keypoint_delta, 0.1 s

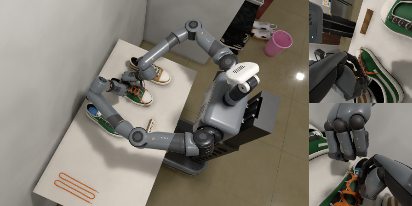R -25 1364 604, -12 99 -11, -94 -8 33, 0, tips 17 39 107, 24 50 109, 6 44 68, -13 42 60. L -59 1311 563, 4 81 59, -92 -20 34, 4, tips 17 -32 107, 25 -61 109, 6 -44 74, -13 -40 67. Base. Camera 1452, 10 93 34, 99 -11 0

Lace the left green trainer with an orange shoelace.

R500500500t501502499i500498499m500500501r500500500 L498525490505487515505488515t500500500i500499500m500500500r500501500 B500500500
